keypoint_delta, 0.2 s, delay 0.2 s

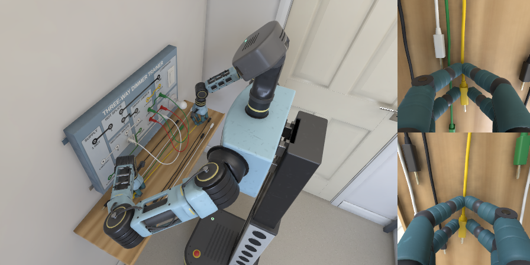R 47 988 997, -2 100 -3, -87 0 49, 0, tips 18 -4 131, 19 7 131, -19 10 131, -19 -13 132. L -237 988 538, 2 100 4, 90 0 -43, 0, tips 19 3 132, 19 -7 132, -19 -11 130, -19 12 130. Base. Camera 1016, 3 74 68, 100 -5 0

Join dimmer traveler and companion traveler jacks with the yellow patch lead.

R500492499505500498497500502t500512494i500481489m500479489r500523489 L501492500t500485492i500524487m500518491r500482492 B500500500
